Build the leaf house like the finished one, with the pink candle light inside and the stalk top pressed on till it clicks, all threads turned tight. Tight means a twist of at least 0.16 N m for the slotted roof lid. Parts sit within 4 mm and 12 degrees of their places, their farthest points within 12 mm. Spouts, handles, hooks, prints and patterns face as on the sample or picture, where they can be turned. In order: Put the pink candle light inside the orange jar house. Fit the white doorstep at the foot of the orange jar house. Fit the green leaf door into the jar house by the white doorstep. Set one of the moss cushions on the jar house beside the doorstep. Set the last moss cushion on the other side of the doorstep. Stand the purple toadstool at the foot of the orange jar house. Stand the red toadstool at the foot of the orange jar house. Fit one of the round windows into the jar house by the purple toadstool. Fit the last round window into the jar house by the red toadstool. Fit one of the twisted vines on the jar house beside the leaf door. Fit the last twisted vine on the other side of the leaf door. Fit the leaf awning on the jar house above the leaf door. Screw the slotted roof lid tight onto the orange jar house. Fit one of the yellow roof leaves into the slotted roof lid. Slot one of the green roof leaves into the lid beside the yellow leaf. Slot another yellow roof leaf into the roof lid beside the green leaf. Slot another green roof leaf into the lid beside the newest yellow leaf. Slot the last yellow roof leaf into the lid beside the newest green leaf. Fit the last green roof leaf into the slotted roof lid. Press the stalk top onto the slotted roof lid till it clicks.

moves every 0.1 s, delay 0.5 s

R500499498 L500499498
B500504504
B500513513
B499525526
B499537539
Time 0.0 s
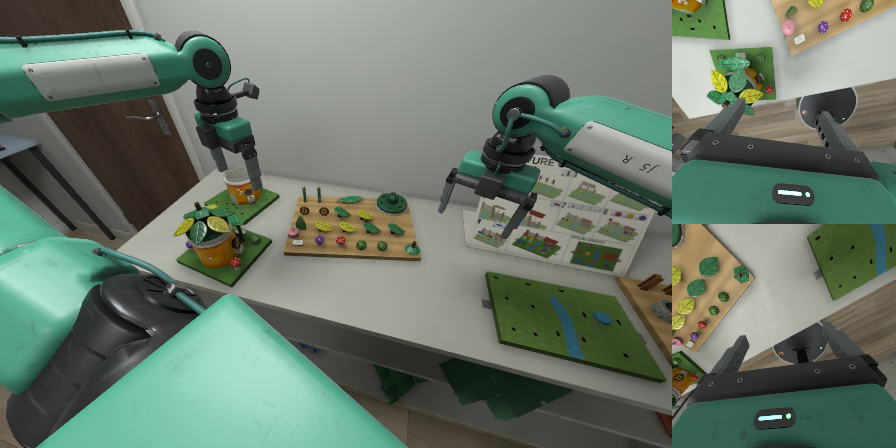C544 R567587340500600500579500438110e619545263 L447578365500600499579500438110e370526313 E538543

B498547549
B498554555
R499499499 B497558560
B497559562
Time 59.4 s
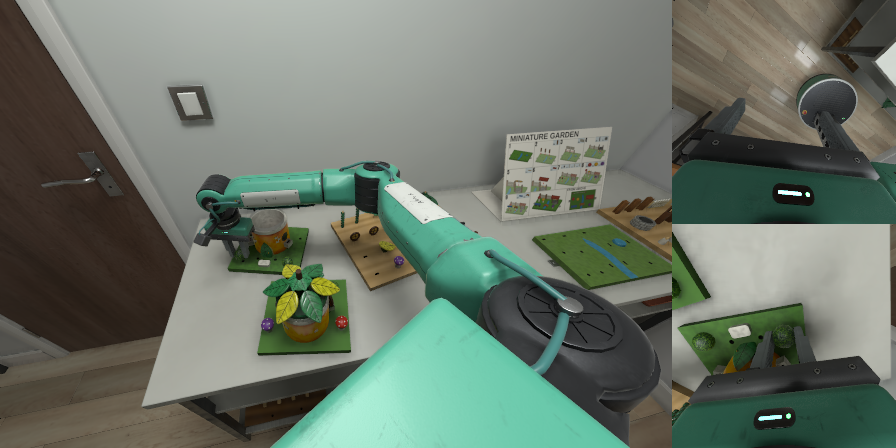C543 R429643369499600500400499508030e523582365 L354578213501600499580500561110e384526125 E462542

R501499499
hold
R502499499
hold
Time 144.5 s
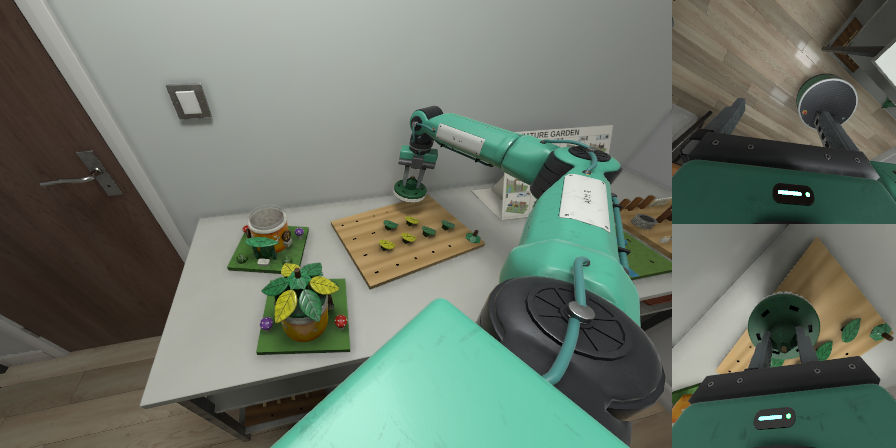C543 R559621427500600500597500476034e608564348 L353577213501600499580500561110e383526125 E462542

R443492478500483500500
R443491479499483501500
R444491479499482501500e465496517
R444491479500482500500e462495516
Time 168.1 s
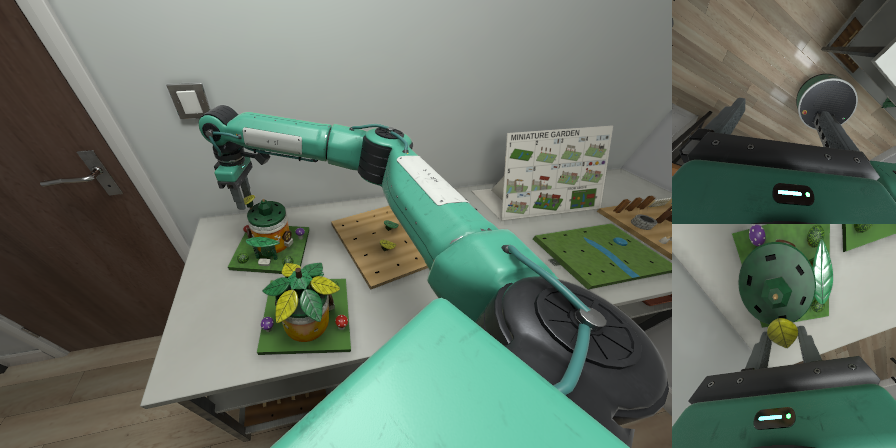C543 R435611390500600500490500401040e526564368 L354577213501600499580500561110e384526125 E462542

R502502500
R502503499
R502503499
R501503500
R501504500
R501504499
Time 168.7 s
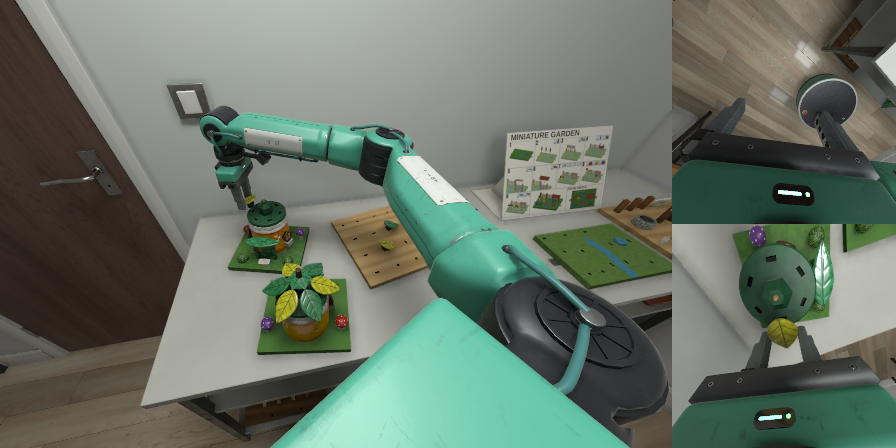C543 R435611390500600500490500401040e526564368 L354577213501600499580500561110e384526125 E462542

R501504500500500501500
R501505500
R501503500
R501503500
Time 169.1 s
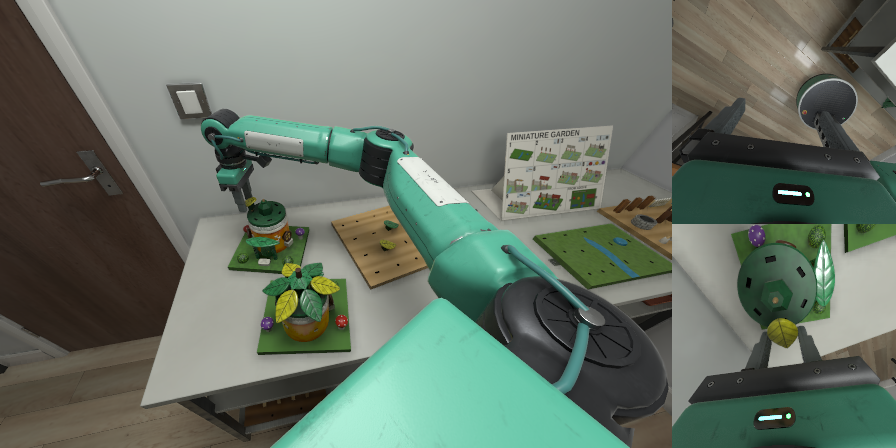C543 R435613390500600500490500401040e526565368 L354577213501600499580500561110e384526125 E462542

R501503500
hold
R501502500
R501500500
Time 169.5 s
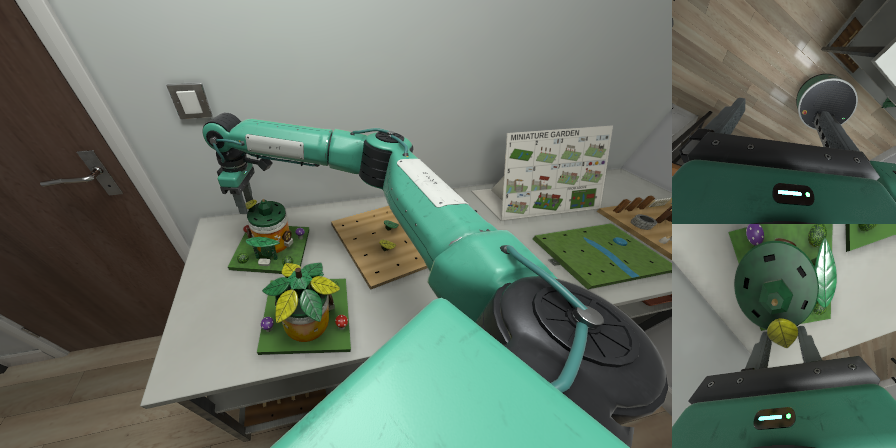C543 R435615390499600500490500401040e527566368 L354577213501600499580500561110e384526125 E462542

R501499500
hold
hold
R501499500500500500510
R501499500500500500506
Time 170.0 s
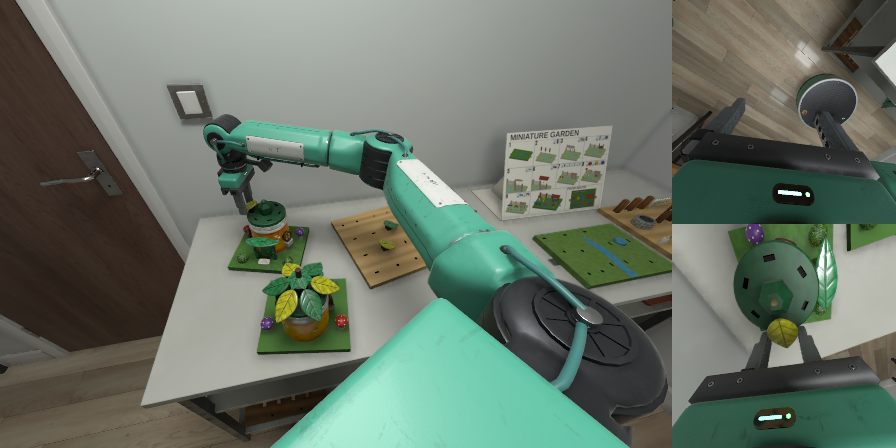C543 R435616390499600500490500401040e526566368 L354577213501600499580500561110e384526125 E462542

hold
hold
hold
hold
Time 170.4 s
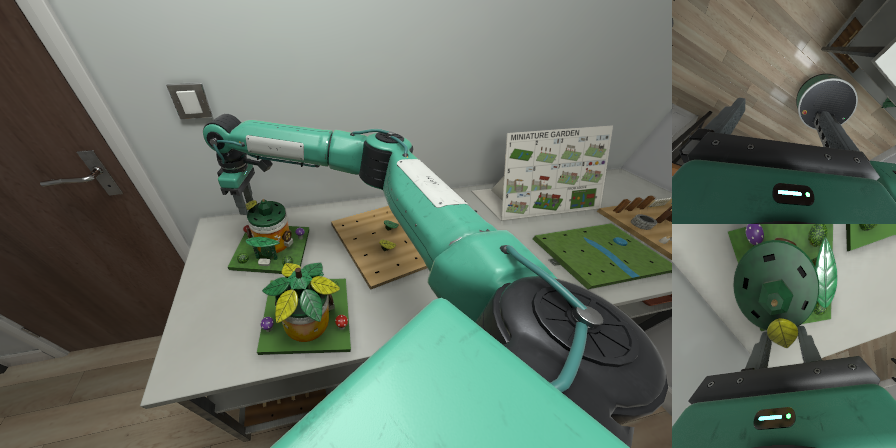C543 R435615390500600500490500401041e526566368 L354577213501600499580500561110e384526125 E462542

R502492500
R503483500
R509473500
R519470501500499500505
R537477504500497500500
R553490505500495500500
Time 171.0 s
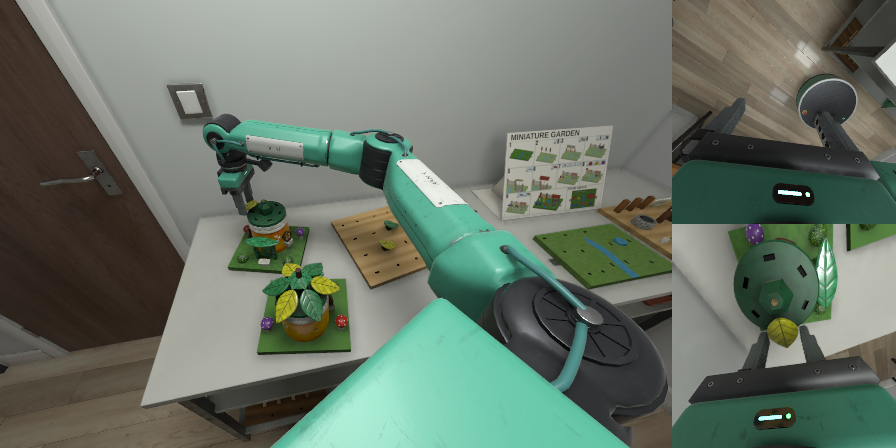C543 R435615390500600500490500401046e527566368 L354577213501600499580500561110e384526125 E462542

R561499505500495500500
R562505505499495500500
R561508505499495500500
R561510505500494500500
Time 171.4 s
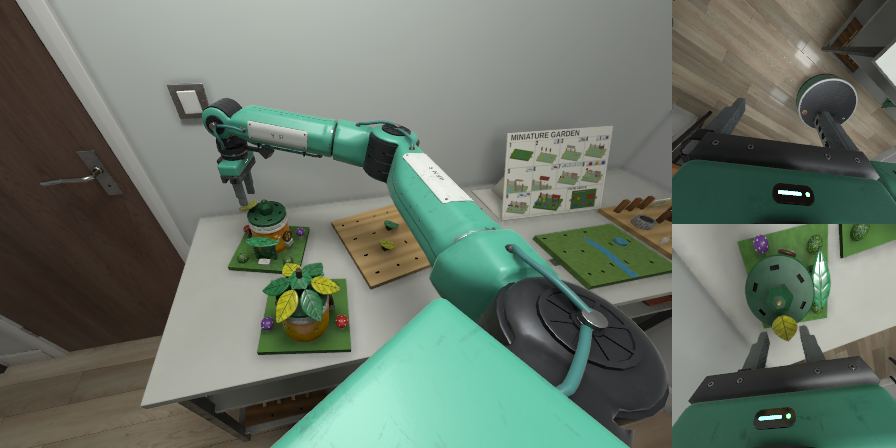C543 R441604391499600500491500400051e535561369 L354577213501600499580500561110e384526125 E462542

R561510505500494500500
R561510505500495499500
R561509505500495499500
R560509505499495500500
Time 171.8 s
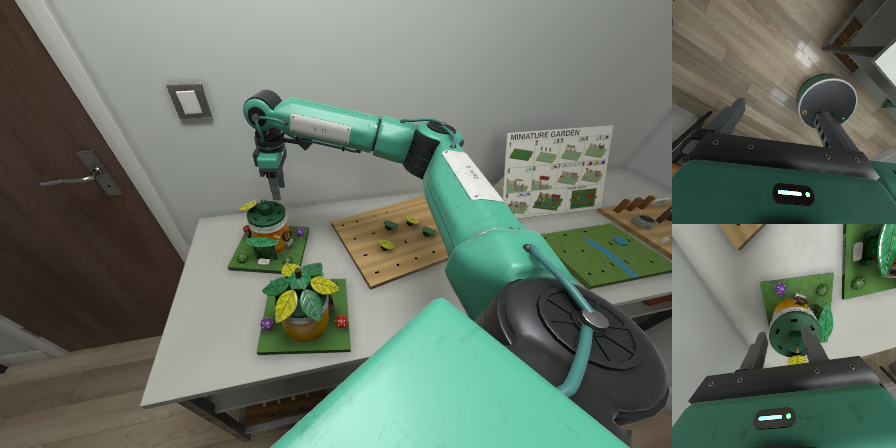C543 R467604393499600500499500400051e560563369 L354577213501600499580500561110e384526125 E462542

R560510505499495500500
R560510505500495500500
R560510504500495500500
R560509504500495500500
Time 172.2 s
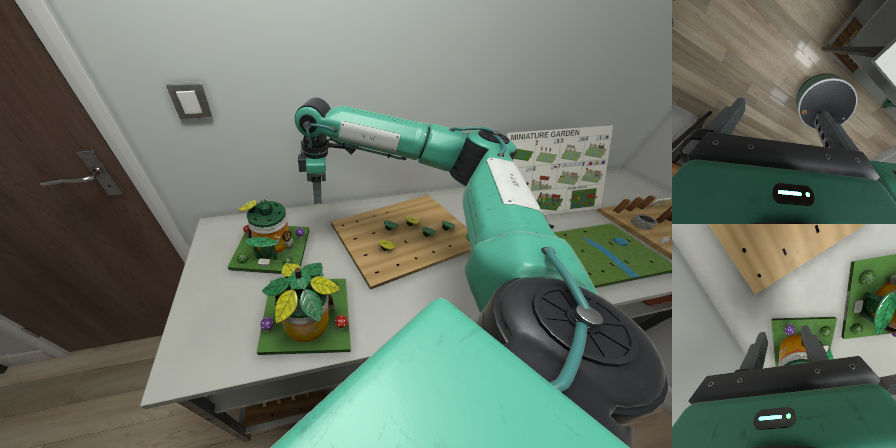C543 R493609395499600501507501400051e584565362 L353577213501600499580500561110e384526125 E462542

R560510504500495499500
R560510505500495499500
R559509505500495500500
R559509505500495500500
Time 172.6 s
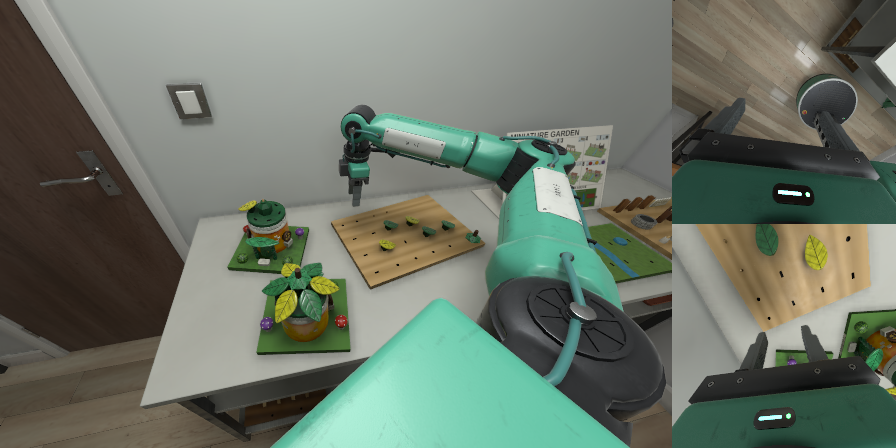C543 R520614397499600500515500401051e604566351 L353577213501600499580500561110e383526125 E462542

R559510504500495500500
R559510504500495500500
R557512504500495500500e518497477
R554513504500495500500e515498480
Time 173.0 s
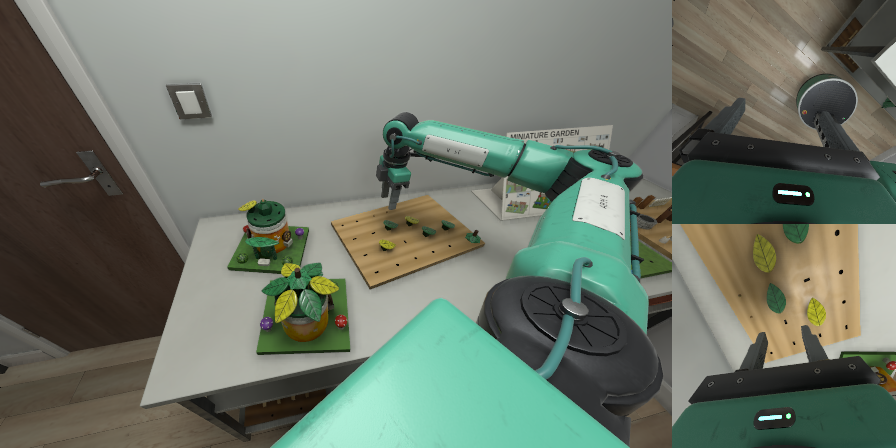C543 R543618399499600500522500402051e616564341 L353577213501600499580500561110e383526125 E462542

R549516504501496499500e511499484
R543518503501496499500
R532521502500497500500
R521521501500498500500
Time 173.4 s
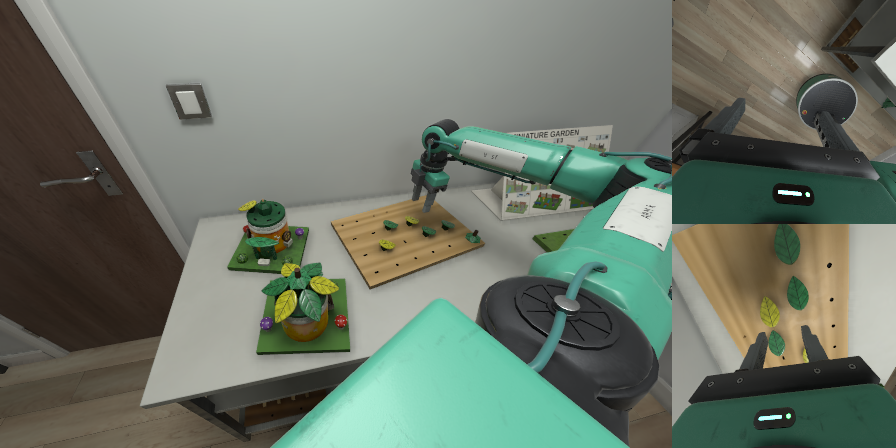C543 R572623402499600500531500405051e628561326 L353577213501600499580500561110e383527125 E462542

R511516500
R504511499
R500505499
hold
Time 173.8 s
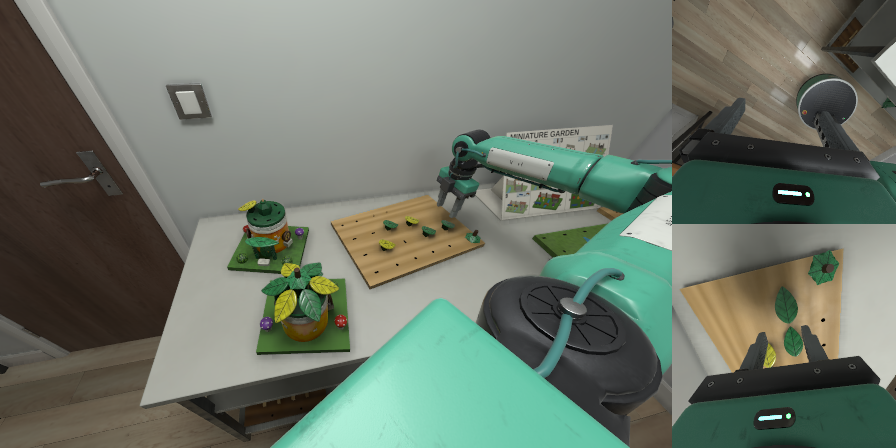C543 R592631404499600500537501407051e632560320 L353577213501600499580500561110e383526125 E462542

hold
hold
hold
R499498499
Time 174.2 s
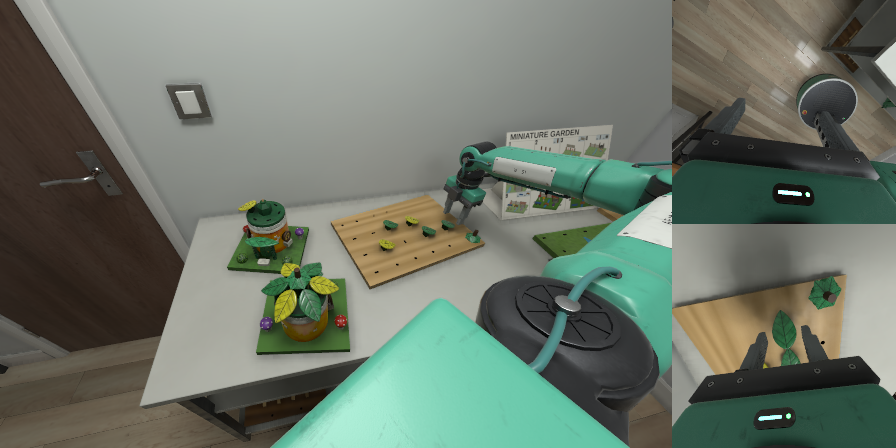C543 R596638404499600500538500408051e632560320 L353577213501600499580500561110e383526125 E462542

R498498499
hold
R500499499
hold
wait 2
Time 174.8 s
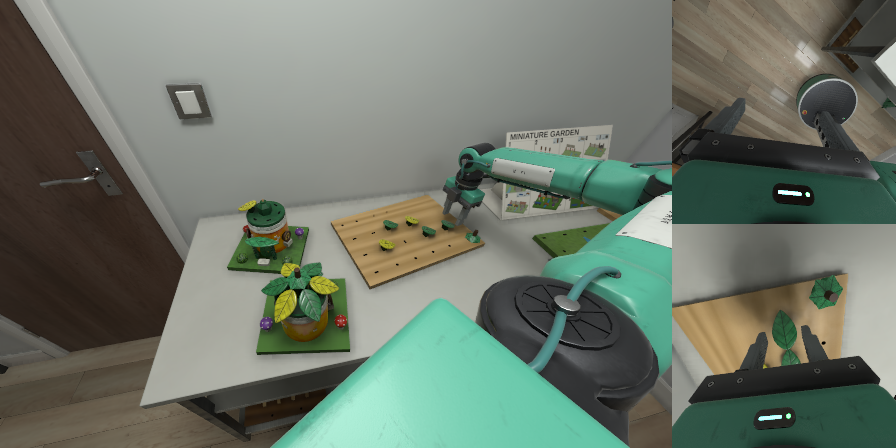C543 R596638404499600500538500407051e632560321 L353577213501600499580500561110e383526125 E462542

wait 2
R501504499
R502509500
R501513500
R500515499
R500512499
R500507499501500500500
R500503499
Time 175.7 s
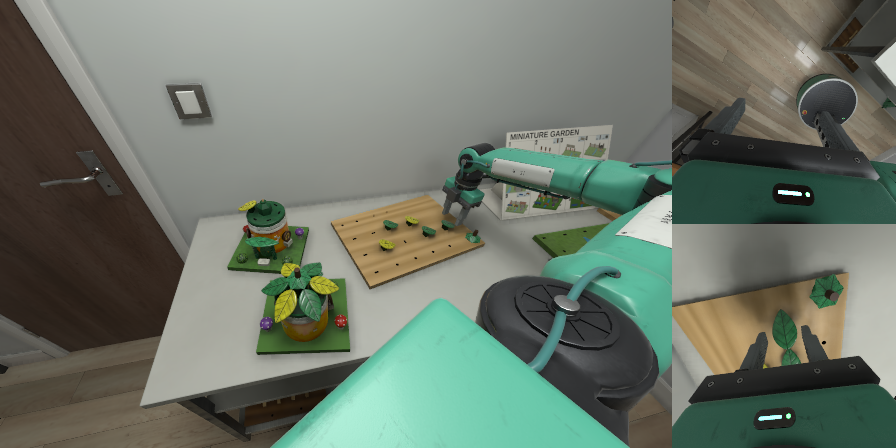C543 R596640404499600500538500407051e631560321 L353577213501600499580500561110e383526125 E462542

hold
hold
R500499499500500500479
hold
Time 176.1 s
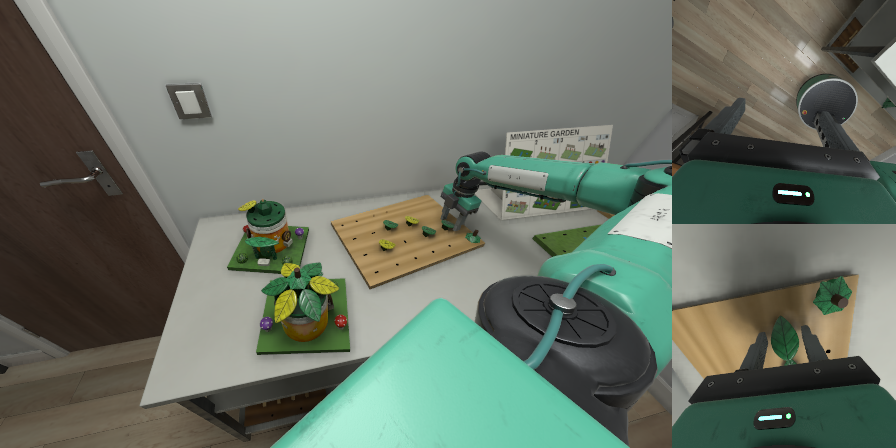C543 R596645404499600500538501408051e631560322 L353577213501600499580500561110e383526125 E462542

hold
hold
hold
hold
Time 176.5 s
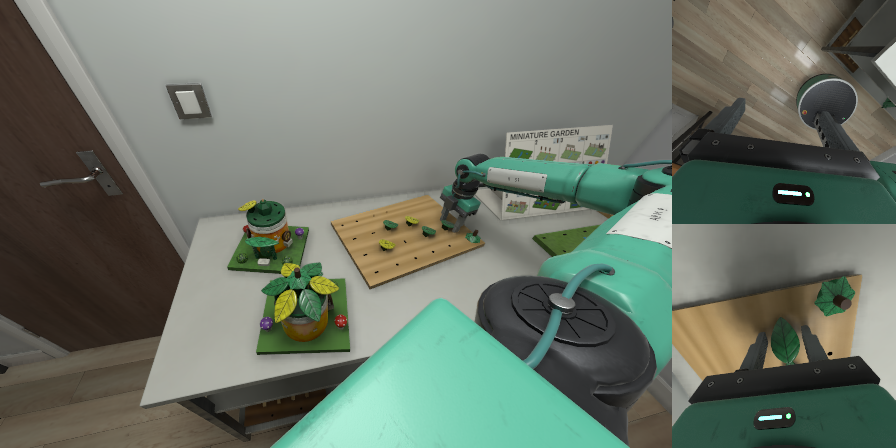C543 R596646404500600501538501407042e631560322 L353577213501600499580500561110e383526125 E462542

R500494499
R499488499500499500500
R490482499500497500500
R478478498500494500500
R464477498500489500500
R452477498500485500500
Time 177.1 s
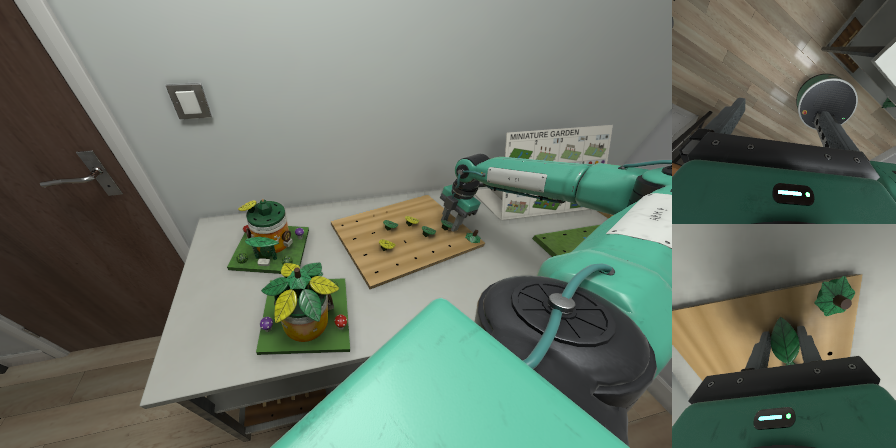C543 R596645404500600501538501407040e631560322 L353577213501600499580500561110e383526125 E462542

R446478498500484500500
R444479498500483500500
R443480498500483500500
R442480498500483500500
